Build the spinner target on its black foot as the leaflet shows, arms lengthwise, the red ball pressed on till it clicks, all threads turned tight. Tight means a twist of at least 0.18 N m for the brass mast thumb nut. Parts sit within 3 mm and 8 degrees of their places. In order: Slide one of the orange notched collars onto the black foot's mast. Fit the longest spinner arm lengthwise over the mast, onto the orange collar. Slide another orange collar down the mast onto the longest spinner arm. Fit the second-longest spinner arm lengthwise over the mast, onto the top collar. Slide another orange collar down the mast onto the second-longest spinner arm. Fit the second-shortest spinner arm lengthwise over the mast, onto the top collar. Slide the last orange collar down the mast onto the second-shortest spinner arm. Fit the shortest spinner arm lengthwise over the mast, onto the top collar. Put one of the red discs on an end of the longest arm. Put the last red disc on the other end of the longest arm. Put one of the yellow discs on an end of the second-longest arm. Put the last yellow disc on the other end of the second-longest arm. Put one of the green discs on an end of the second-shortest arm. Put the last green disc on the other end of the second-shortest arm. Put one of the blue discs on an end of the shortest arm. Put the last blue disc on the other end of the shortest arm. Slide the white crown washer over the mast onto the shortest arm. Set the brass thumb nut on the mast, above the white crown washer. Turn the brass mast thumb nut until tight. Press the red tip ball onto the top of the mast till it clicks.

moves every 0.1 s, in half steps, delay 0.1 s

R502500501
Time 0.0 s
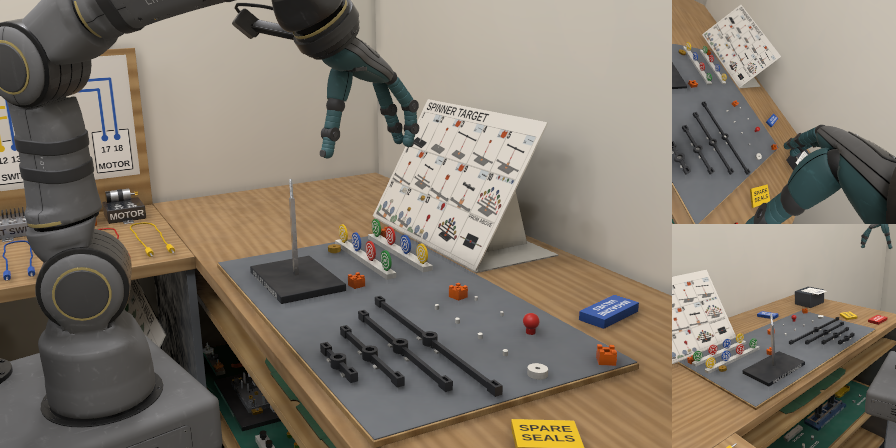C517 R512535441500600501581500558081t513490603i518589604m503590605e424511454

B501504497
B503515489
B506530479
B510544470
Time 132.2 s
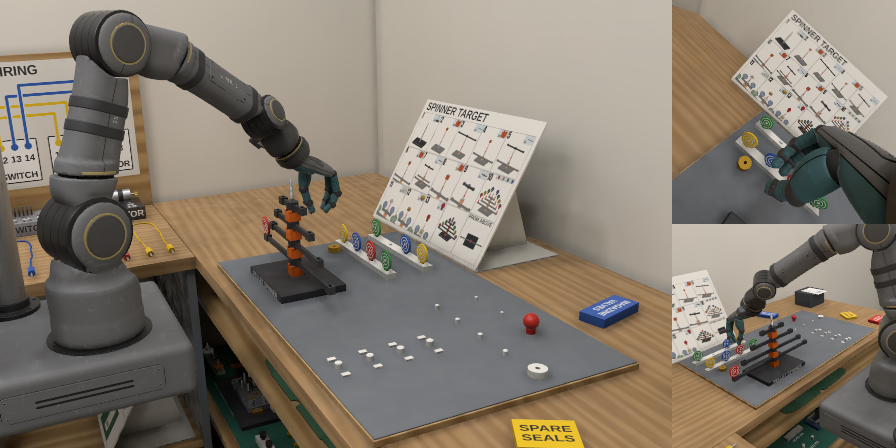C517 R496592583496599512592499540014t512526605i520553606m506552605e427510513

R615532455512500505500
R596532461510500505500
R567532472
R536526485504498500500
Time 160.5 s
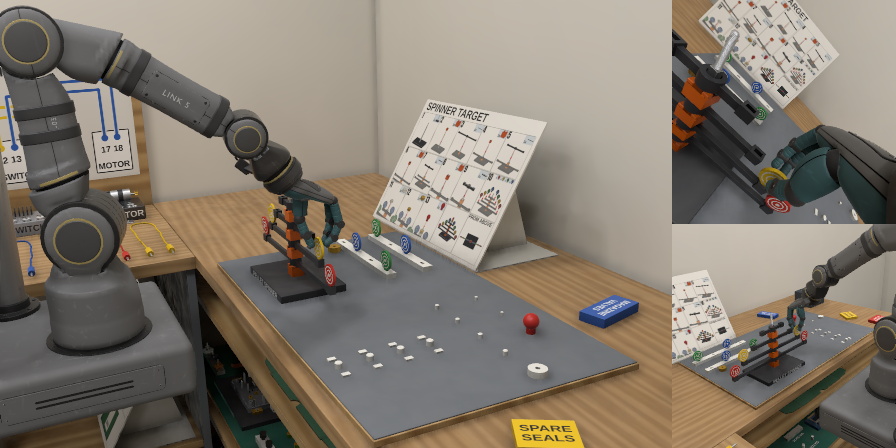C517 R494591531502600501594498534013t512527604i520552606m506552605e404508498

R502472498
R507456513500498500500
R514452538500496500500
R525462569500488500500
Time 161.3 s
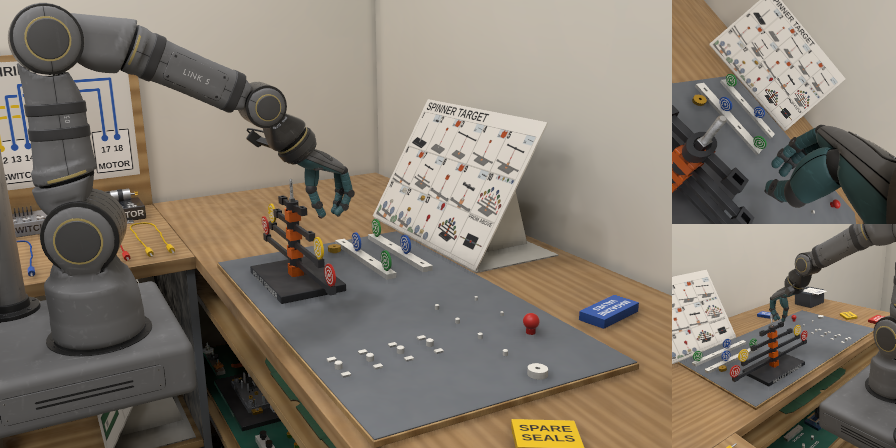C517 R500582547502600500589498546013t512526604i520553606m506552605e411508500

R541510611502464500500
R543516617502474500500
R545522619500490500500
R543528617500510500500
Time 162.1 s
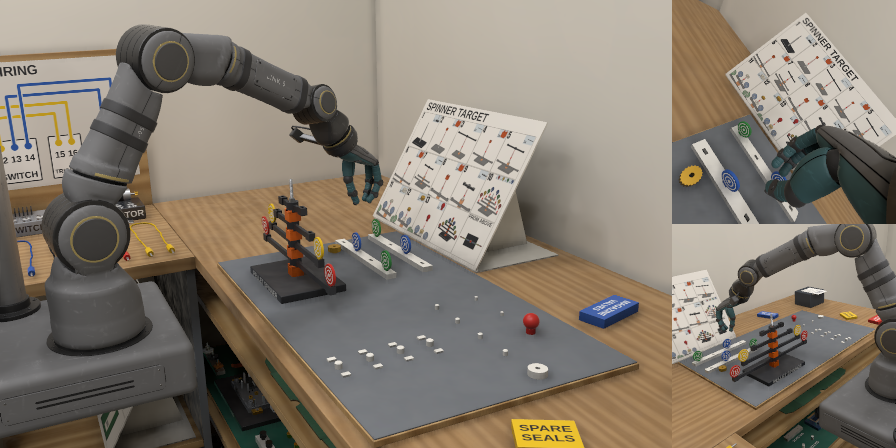C517 R515589588500600500584500555013t512526604i520553606m506552605e442517519

R538544604500522498500
R532542586500512498500
R524540559
R513530533
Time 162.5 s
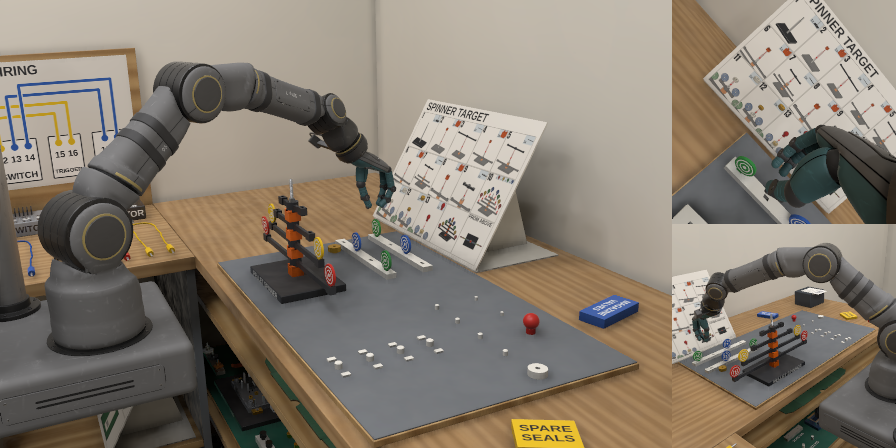C517 R522597606499600499591501541013t512526604i520553606m506552605e449532536

R507518513
hold
R502500498
hold
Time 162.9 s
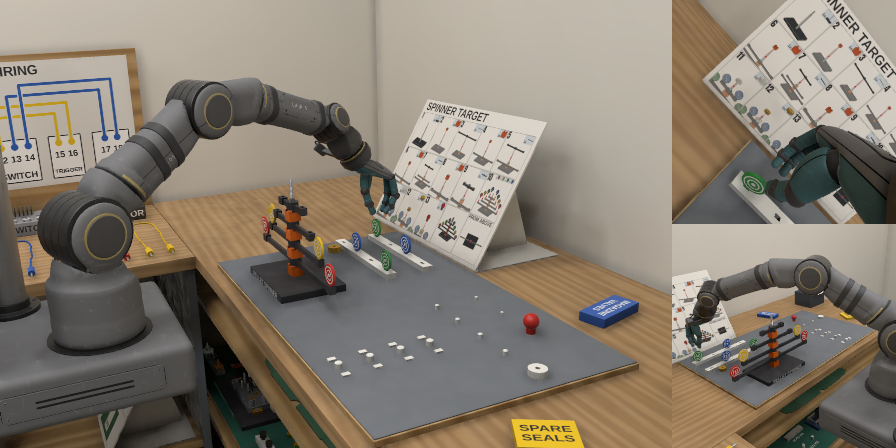C517 R523601611500600500592500540013t512526604i520553606m506552605e450538539

hold
R496514500
R492530501500498500500
R491542505
R493538505
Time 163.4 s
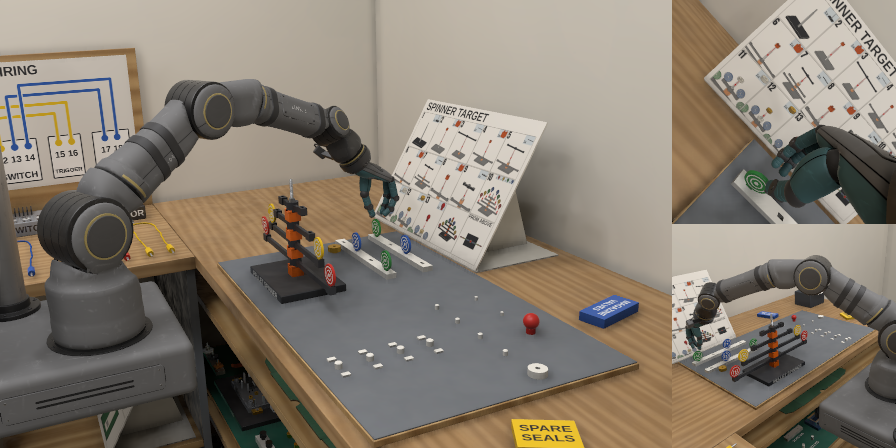C517 R523604611500600500592500540013t512526604i520553606m506552605e450538540

R498524504
hold
hold
hold
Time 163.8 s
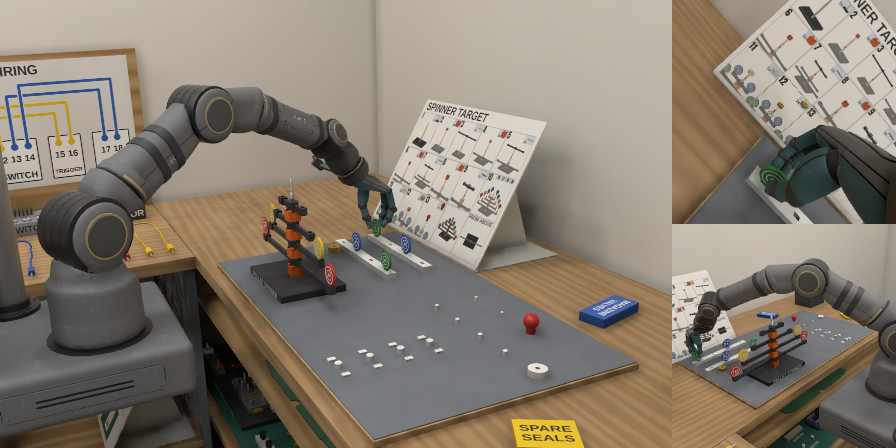C517 R522609612500600500591500541013t512526604i520553606m506552605e450540541

hold
hold
hold
R500498496
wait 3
Rt500503500i500496500m500498500
Rt500505500i500494500m500495500
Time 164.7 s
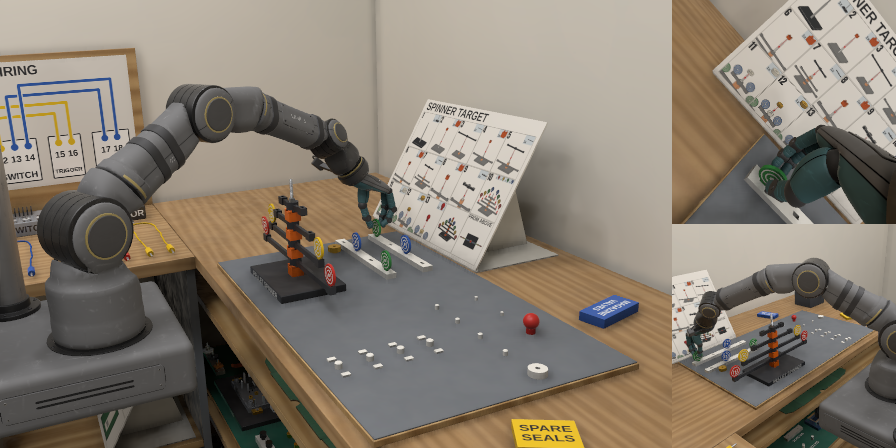C517 R522609612500600500591500541013t512526604i520553606m506552605e450539541

Rt500505500i500494500
Rt500505500i500494500m500495500
Rt500505500i500494499m500495500
Rt500505500m500495500
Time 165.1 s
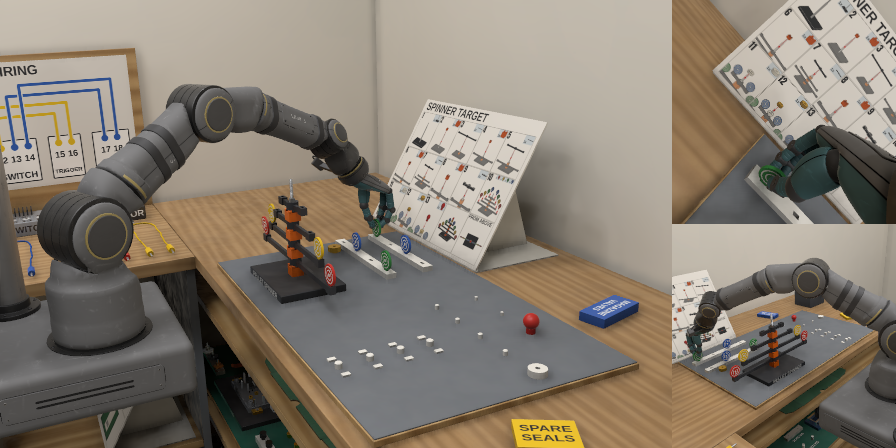C517 R522609612500600500591500541003t512531605i520547606m506547605e450539541

Rt501503499i499497499m499499499
Rt501509497i499496499m499498498
Rt502514494i498493497m499496496
Rt502514494m500494497
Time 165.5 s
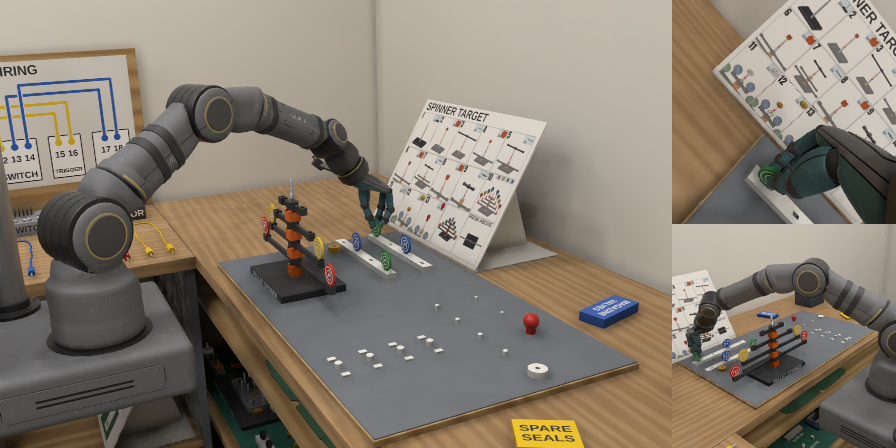C517 R522609612500600500591500541001t512532605i520545606m505546605e450539541

R500496498t502514495i498492497m500493497
R500480498
R498460498m499493497
R494440495
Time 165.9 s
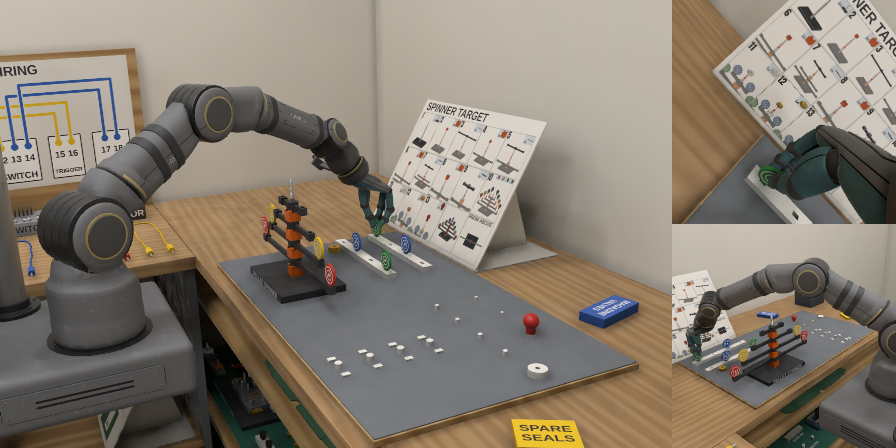C517 R522608612500600500591500541000t512533604i521544606m506546605e450539541

R485430488
R461432468
R437438450500500502500
R416444433
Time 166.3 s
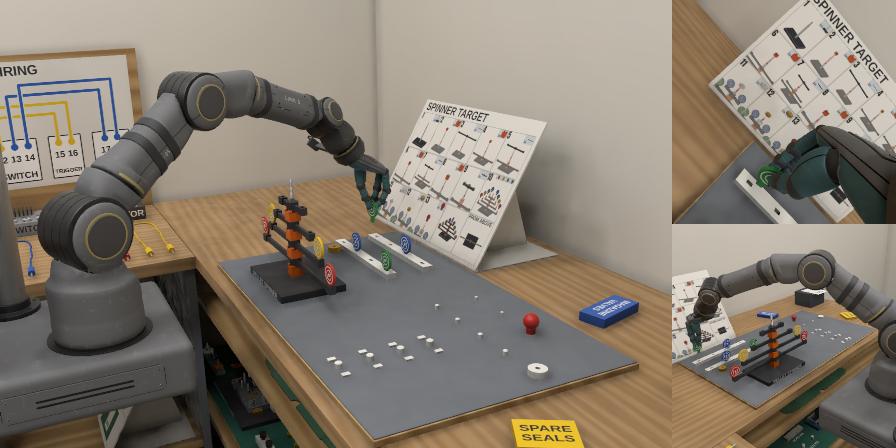C517 R519597610501600500591499541000t512533605i521544606m506546605e447532537

R407450427
R403454424
R403454424
R405454424
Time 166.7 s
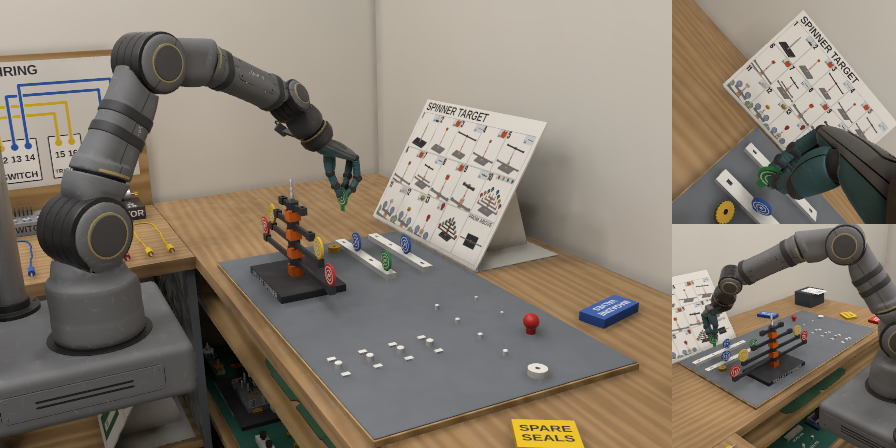C517 R503587597500600501591499541000t512533605i521544606m506546605e434517525

R405456424498502502500
R407460425
R413466429
R433482445498500504500
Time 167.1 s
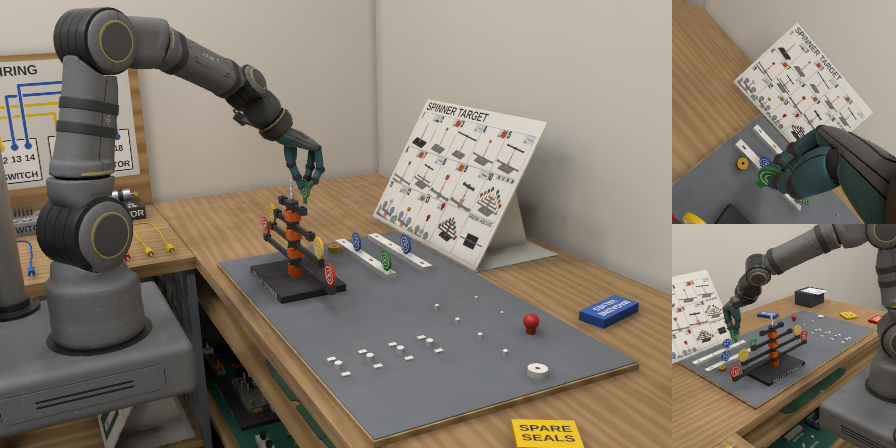C517 R485580584500600500592500540000t512533605i521544606m506546605e421509508

R455500465
R479508484
R493506493
hold
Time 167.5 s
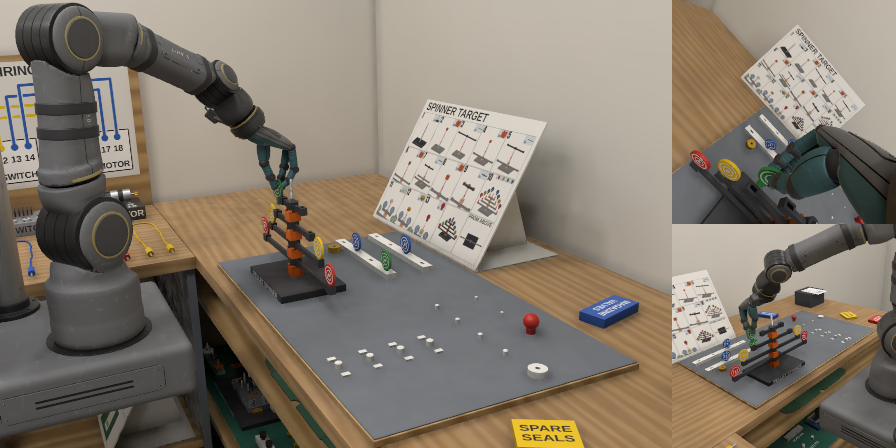C517 R475578576499600500592501540000t512533605i521544606m506546605e415508499

hold
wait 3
R504500500
hold
hold
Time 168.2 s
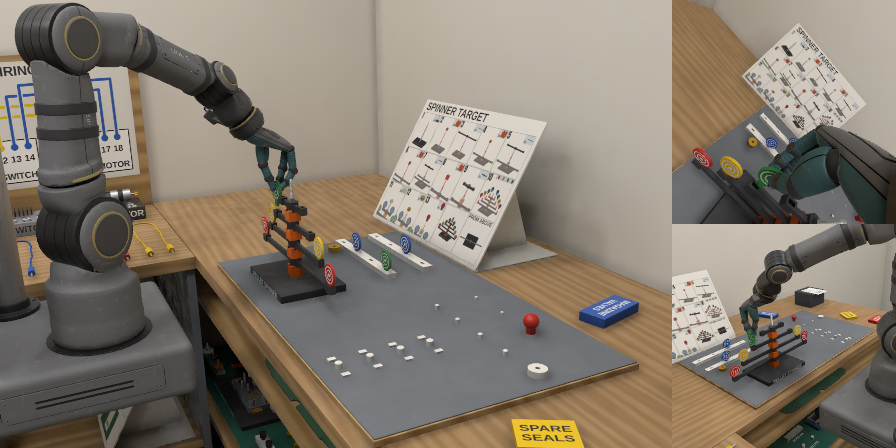C517 R475578576499600499592501540000t512533605i521544606m506546605e415508499

hold
R500502498500506498500
R498502498502510496500
R498504498502514496500
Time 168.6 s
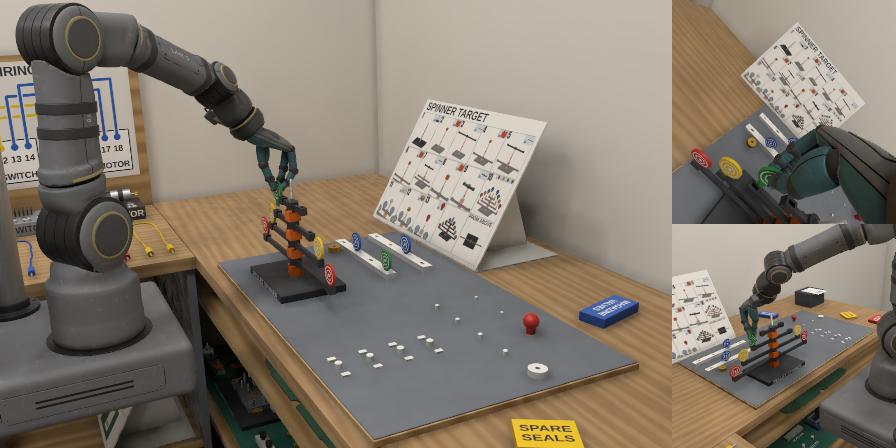C517 R475579576499600500592501538000t512533605i521544606m506546605e415508499

R498504498502514496500
R500508498500510498500
R500510500
R500510500
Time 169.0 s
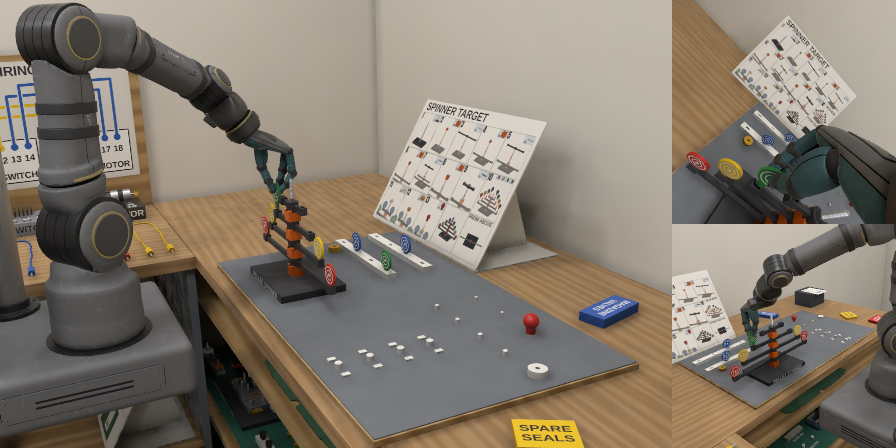C517 R475580576501600501595499531000t512533605i521544606m506546605e414508500

R502510500
R502510498502502500500t503515494i497492497
R504510498502504500500
R504508500500504500500
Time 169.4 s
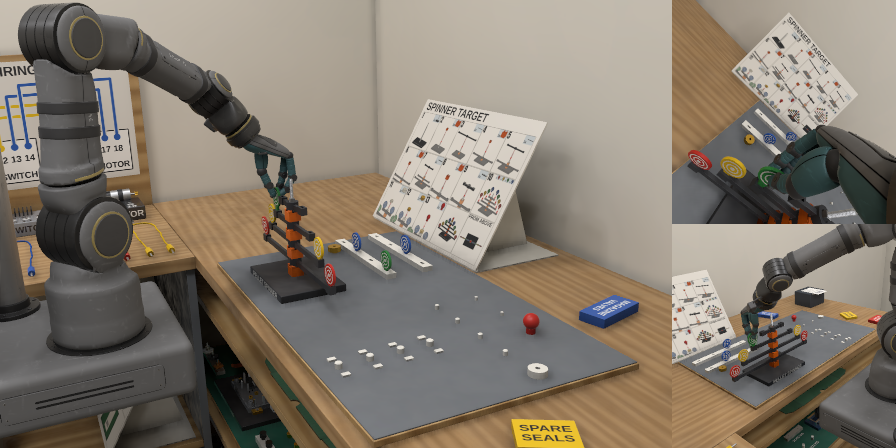C517 R475582576501600501595498530000t513533605i520544606m506546605e415508500

R504506500500504500500
R504504500
hold
hold
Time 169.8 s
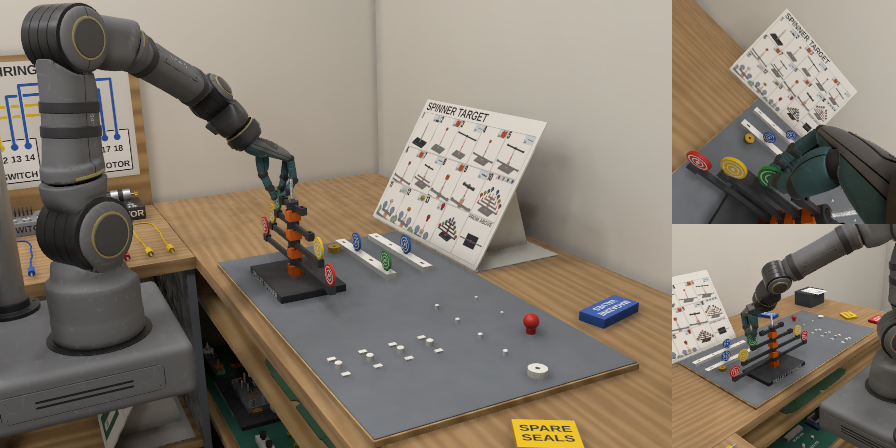C517 R475583576502600501596498528000t513533604i520544606m506546605e415508501

hold
Rt501507498i499496499m499497499
Rt500499500i500499500m500499500
Ri500501500m500501500
Rt500499500i500503500m500502500
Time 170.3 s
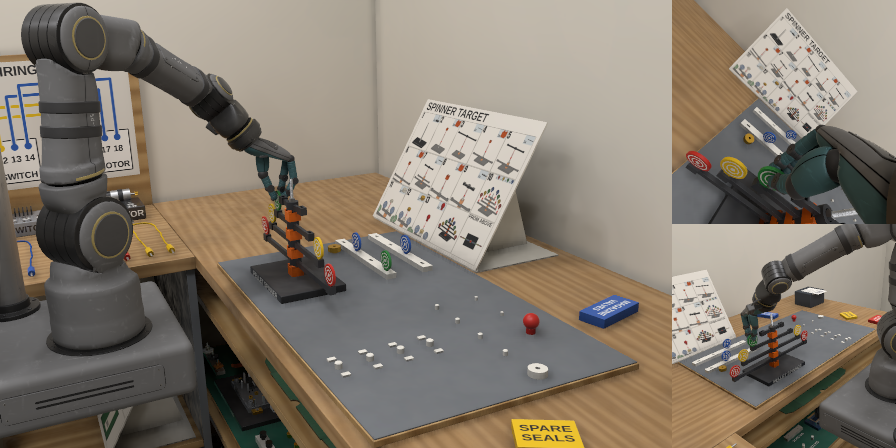C517 R475583576502600501596498528001t512532605i520545606m506546606e415508501

Rt500499500i500503500m500503500
Rt500498500i500507501m500503500
Rt501494500i500508499m500505500
Ri500509499
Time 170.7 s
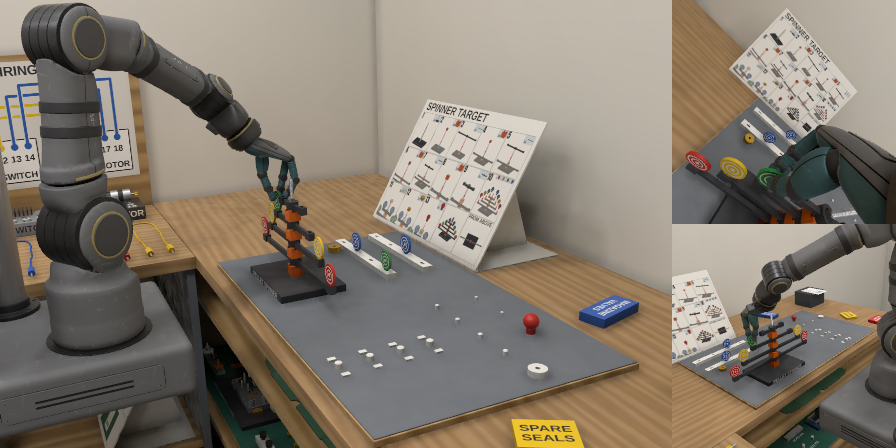C517 R475583576502600501596498528006t512529605i519546607m506549605e415508501

Rt500497500
Ri501503500
hold
hold
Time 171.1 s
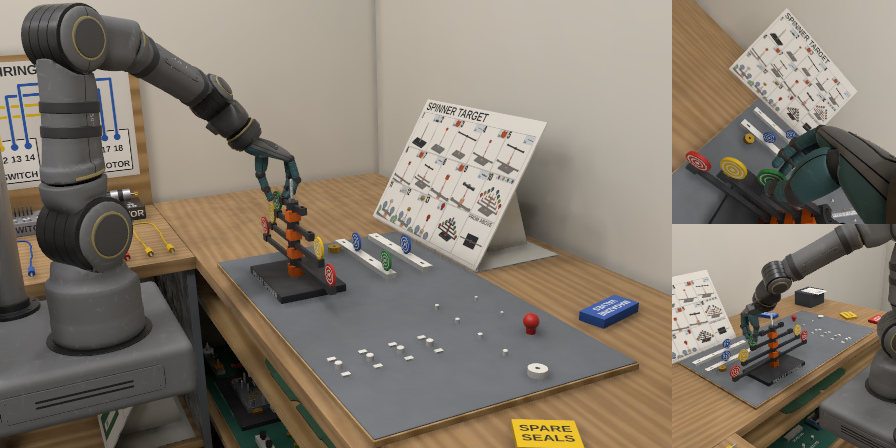C517 R475583576501600501596498528015t513525605i520553606m506553606e415508501

R502490500
R502474498
R508456497
R519448492
R542464486500498502500
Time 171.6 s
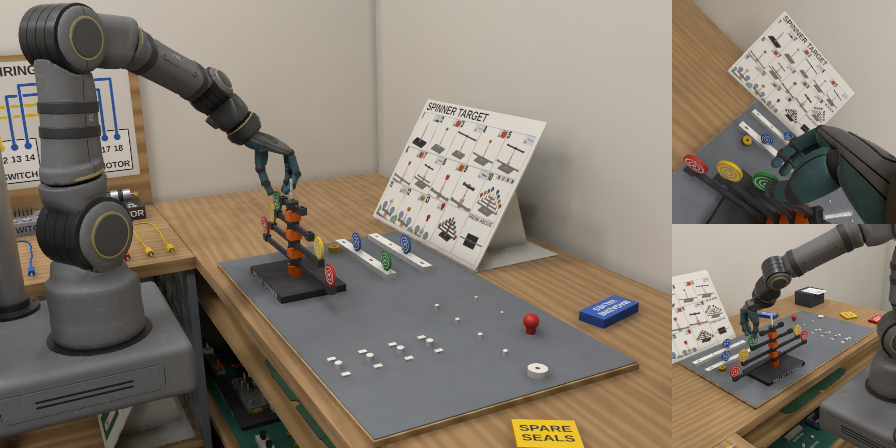C517 R476579576501600501596498528015t512525605i520553606m506553606e415508500

R571498477500496502500
R593530471498494502500
R602548468498492500500
R602554468500492500500
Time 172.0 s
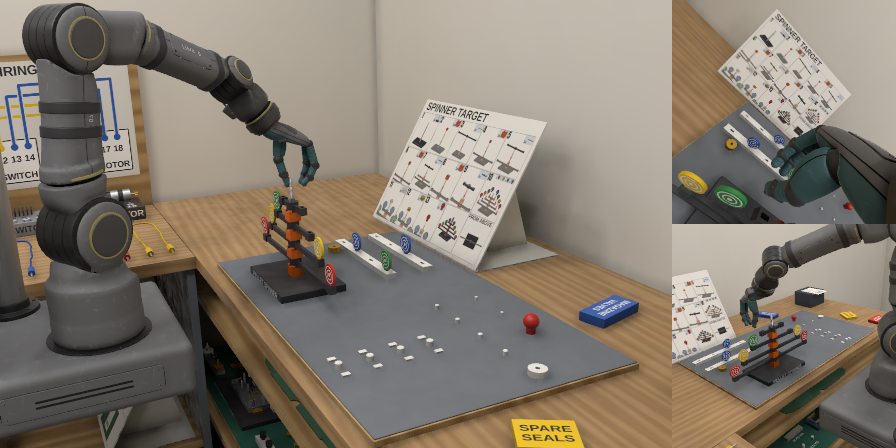C517 R486577573500600501595500530015t512525605i520553606m506553606e417508502

R602558468500492500500
R602558466500492500500
R602558468500492500500
R600556468500492500500
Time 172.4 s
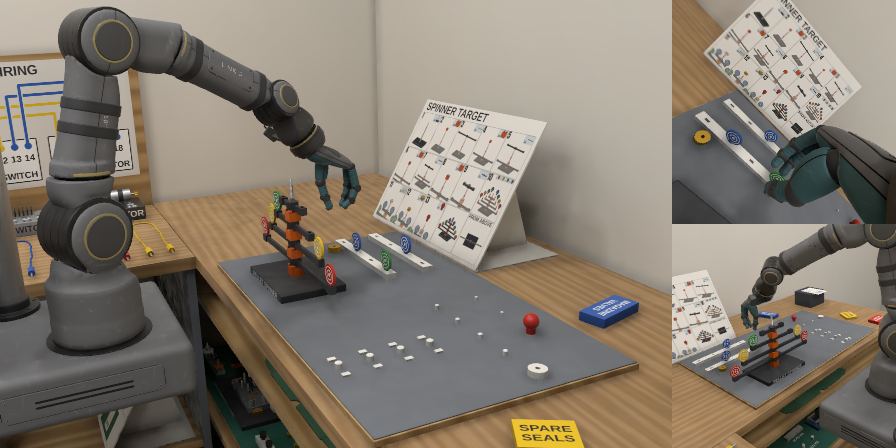C517 R505587567500600500594500535015t512525605i520553606m506553606e426509509

R593556469
R575550475502494498500
R550544483
R527530491
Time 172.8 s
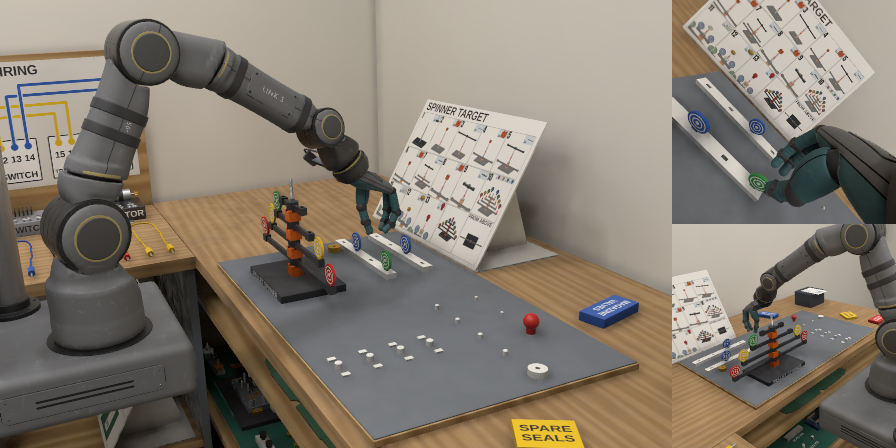C517 R521597562499600500592501539015t512525605i520553606m506553606e438514514

hold
R504504498500500500500
hold
R500500500
hold
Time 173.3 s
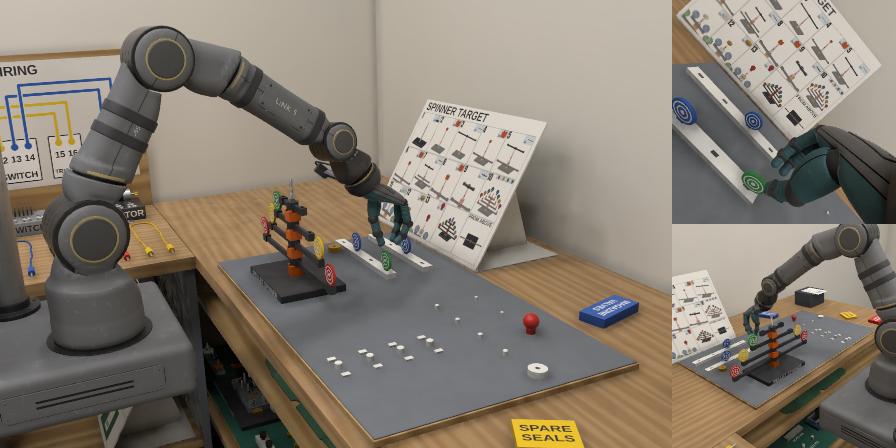C517 R525601560500600500592500540015t512525605i520553606m506553606e442516515

R498510500
R496524502
R494538503
R495540506
R495532506
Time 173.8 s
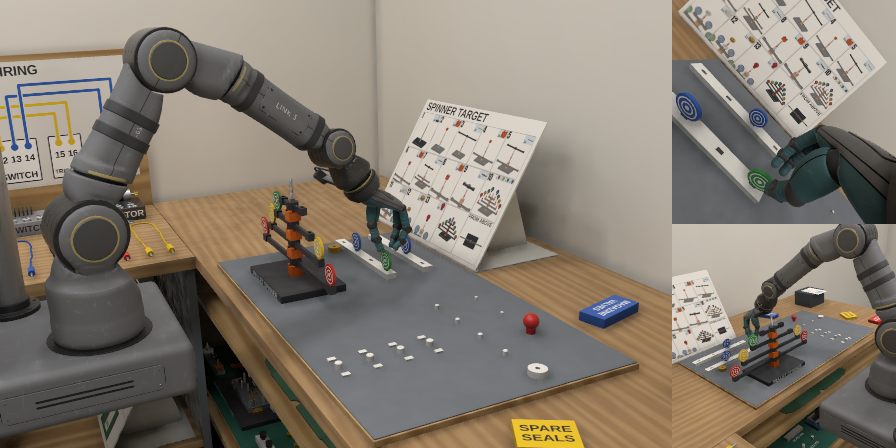C517 R524605561500600500592500540015t512525605i520553606m506553606e443517516

R498518502
hold
hold
hold
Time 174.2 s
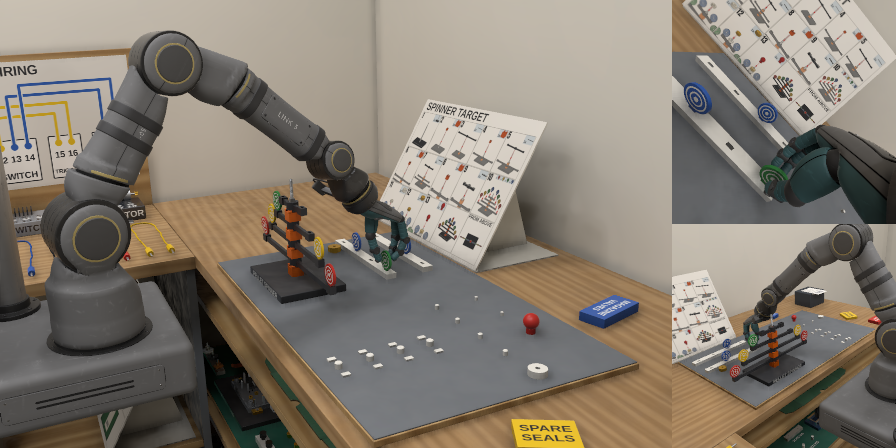C517 R523609562500600500592500540015t512525605i520553606m506553606e444518517

Rt500507500i500493500m500494500
hold
Rt500507499i499492499m500494499
Rt500507499i499493499m500494499
R502488500t500504500i500496500m500496500
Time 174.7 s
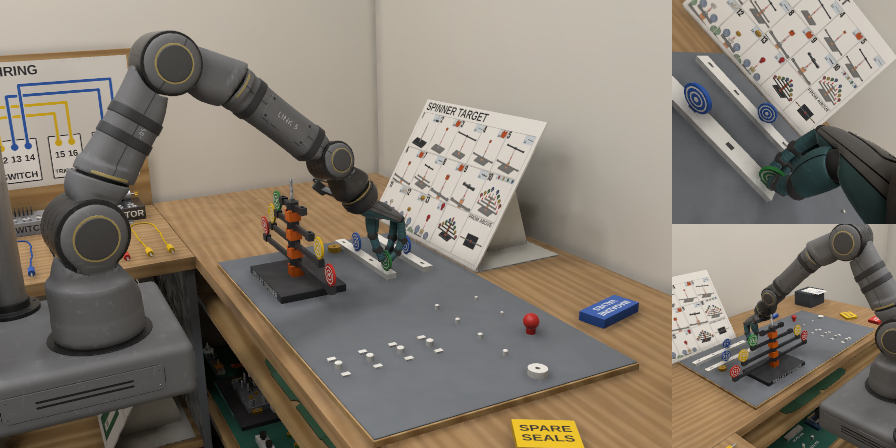C517 R523609562500600500592500540002t512532605i520546606m506547605e444518517

R502470500t501506498i499497499m499498499
R498450498t502512495i498495497m499496497
R493436493t502515493i498494496m499495496
R478428482i499496497
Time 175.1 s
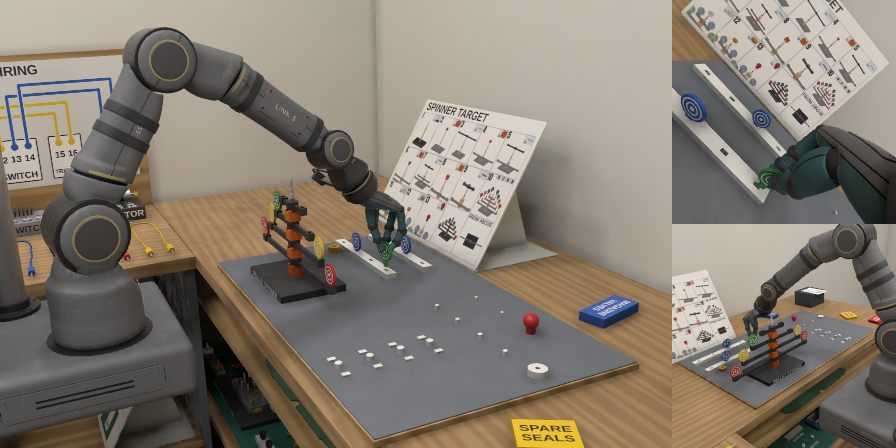C517 R523603562500600500592500540000t512532605i519543606m505546605e442517516

R455426465i499495497
R432426451500502502500t502513495
R417428442498502502500t502512496i498493497m500494497
R412430437
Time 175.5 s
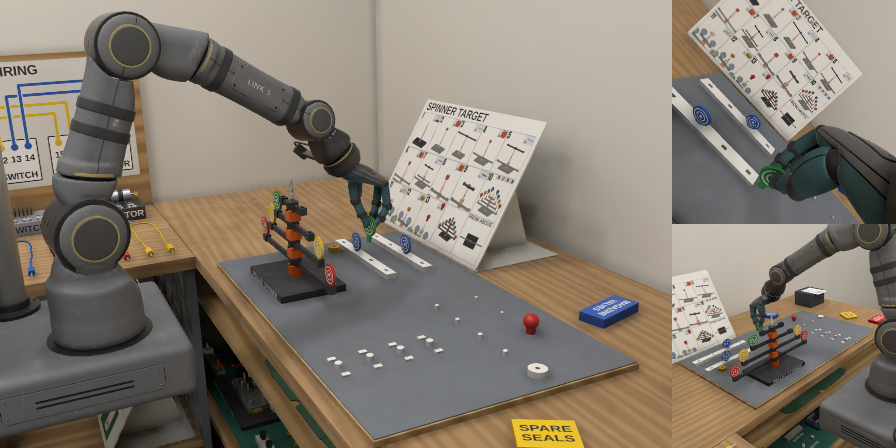C517 R514590555500600500592500539000t512534604i520545605m505546605e432511509

R410432437498502502500
R412436437
R414446439498502504500
R432472451
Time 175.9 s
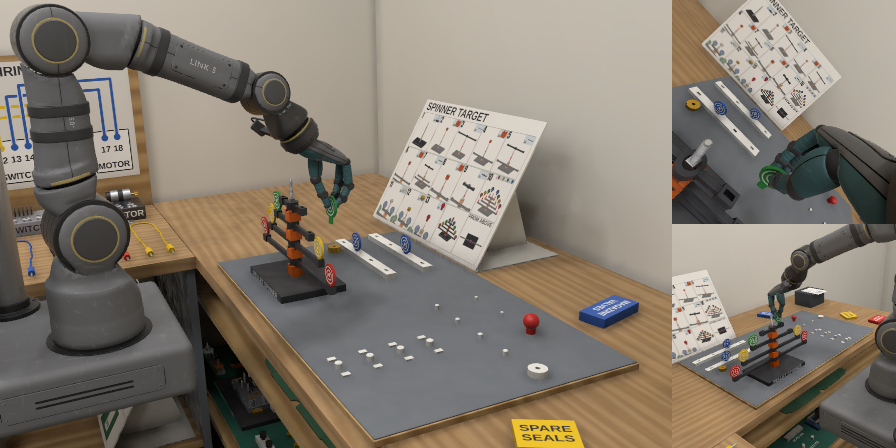C517 R498578544500600500592500539000t512534604i520545605m506546605e412508496

R463508472
R489526489
R500522498
hold
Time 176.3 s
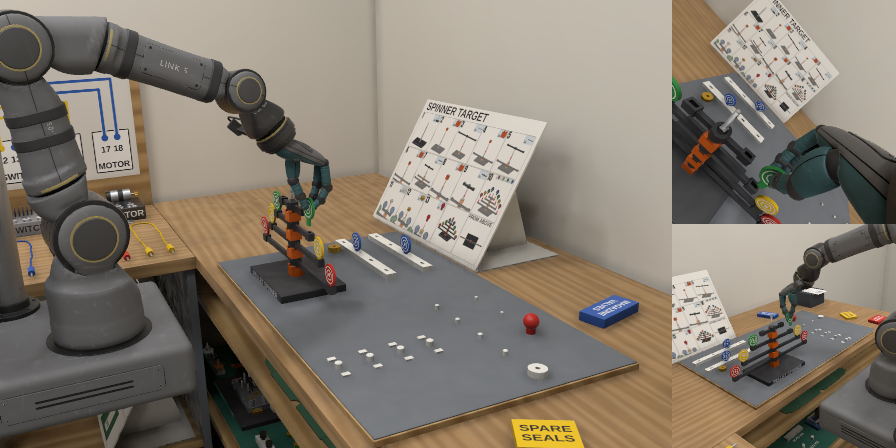C517 R491578539499600499592501538000t512534604i520545605m506546605e403509490

hold
hold
R502502500504506496500
R500504502507510493500
R498506502507514491500
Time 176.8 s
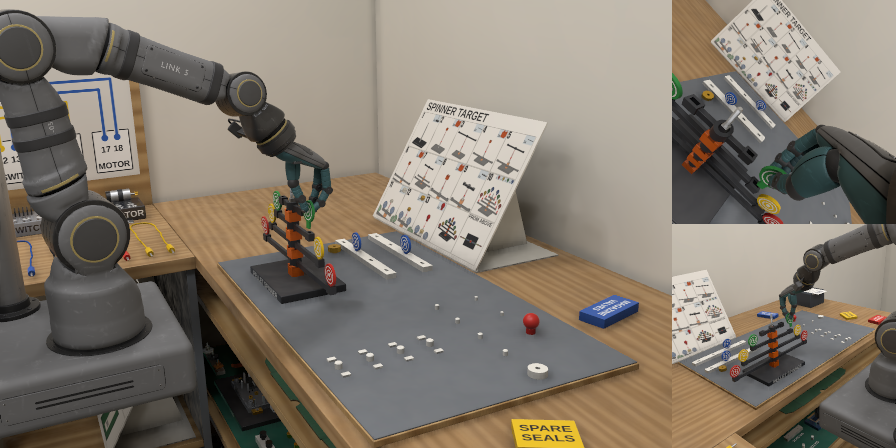C517 R491579539499600500593501537000t512534604i520545605m506546605e403509490

R498506502507512491500
R500508500505510492500
R500508500
R502510500
